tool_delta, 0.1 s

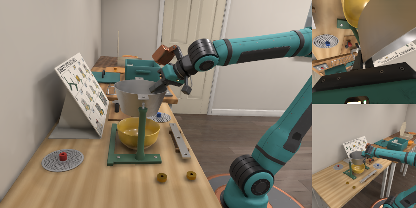R 11 230 800, -66 67 34, -65 -29 -70, 8. Camera 425, 3 34 94, 100 -8 0

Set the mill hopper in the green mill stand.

R512496511498500501493
